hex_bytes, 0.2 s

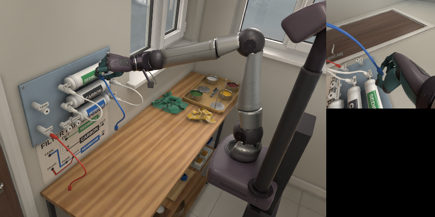R -203 528 951, -79 61 12, -55 -59 -59, 3, tips 18 33 107, 18 57 109, 6 45 63, -10 42 56, -22 42 51. Camera 1108, 5 57 82, 100 -9 0

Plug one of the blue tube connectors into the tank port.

90998B9528038C26A2FFF800800800800800800800800800800800800800800800
